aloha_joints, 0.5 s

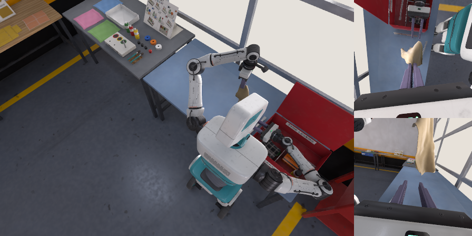R joints 55 50 -80 115 -36 24 -85, 378 47 197, 3 99 -16, 100 -3 0, 40. L joints 140 34 -99 87 131 -110 -21, 390 175 464, 0 0 -100, -98 -22 0, 5. Torso joints 399. Base. Camera -379 -138 1489, 30 39 -87, 69 -72 -8
[2.438, 0.595, -1.734, 1.515, 2.284, -1.927, -0.360, 0.04, 0.953, 0.881, -1.398, 2.010, -0.626, 0.417, -1.487, 0.31, 0.399, 0.000, 0.000, 0.000]

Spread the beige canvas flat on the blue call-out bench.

[2.464, 0.571, -1.749, 1.470, 2.303, -1.945, -0.540, 0.00, 0.957, 0.873, -1.411, 2.002, -0.637, 0.411, -1.486, 0.31, 0.399, 0.000, 0.000, 0.000]
